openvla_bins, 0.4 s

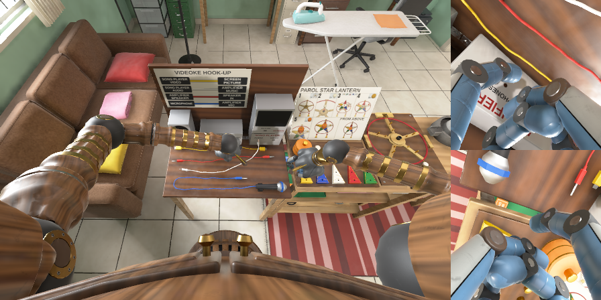R 336 86 920, -12 28 95, 35 -88 31, 0, tips 0 21 147, 20 0 178, 0 -24 106, -20 0 179. L 15 -3 1048, 2 7 100, 1 100 -7, 0, tips 0 -21 148, 20 0 179, 0 23 108, -20 0 179. Base. Head 0 60. Camera 1008, 0 -49 -87

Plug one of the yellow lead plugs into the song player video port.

71 127 132 139 94 80 0 128 128 127 128 128 128 128 128 128 128 128 128 53 119 140 143 131 127 0 128 128 126 128 128 128 128 128 128 128 128 128 128 128 128 128 128
